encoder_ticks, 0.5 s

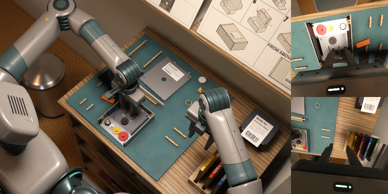R joints 104 60 -84 118 105 -103 59, 499 -331 185, 0 0 -100, 1 -100 0, 56. L joints 94 15 -95 114 -88 85 98, 478 -18 37, -1 0 -100, 1 100 0, 40. Torso joints 564. Base. Camera -27 -510 1331, 40 32 -86, 67 -74 3
3235,2733,1096,3387,3246,877,2721,56,3115,2220,972,3340,1049,3018,3161,40,564,0,0,2048

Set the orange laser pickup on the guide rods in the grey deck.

3235,2732,1096,3386,3246,877,2722,56,3166,2323,990,3421,1100,3032,3247,40,563,0,0,2048
